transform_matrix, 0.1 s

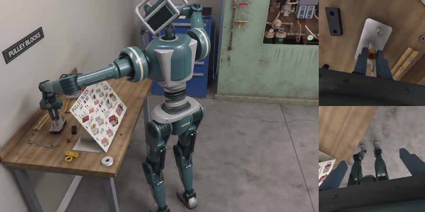R 396 -128 350, 0 0 -100, 0 -100 0, 110. L 342 595 84, 0 0 -100, 54 84 0, 18. Base. Camera -1119 850 1042, 69 -46 -56, -58 -81 -4
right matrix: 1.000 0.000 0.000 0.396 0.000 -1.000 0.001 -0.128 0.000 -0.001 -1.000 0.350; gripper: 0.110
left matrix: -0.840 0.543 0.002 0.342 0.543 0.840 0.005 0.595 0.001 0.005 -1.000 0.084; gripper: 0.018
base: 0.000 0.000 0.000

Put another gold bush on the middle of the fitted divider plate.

left matrix: -0.840 0.543 0.003 0.342 0.543 0.840 0.005 0.595 0.000 0.006 -1.000 0.073; gripper: 0.010
